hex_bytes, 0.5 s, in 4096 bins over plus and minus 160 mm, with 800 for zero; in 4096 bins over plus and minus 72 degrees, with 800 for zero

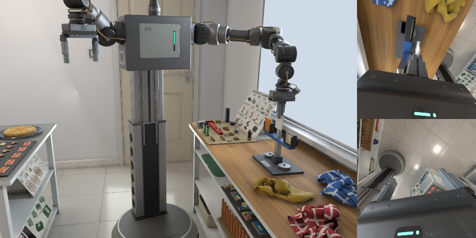R -349 71 1095, 0 100 0, -62 0 -79, 110. L 482 349 1368, -1 100 0, -98 -1 -18, 2. Base. Camera 629, 0 26 97, 100 0 0

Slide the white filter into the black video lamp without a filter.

8008008008008008000009277057A1800800800FFF800800800
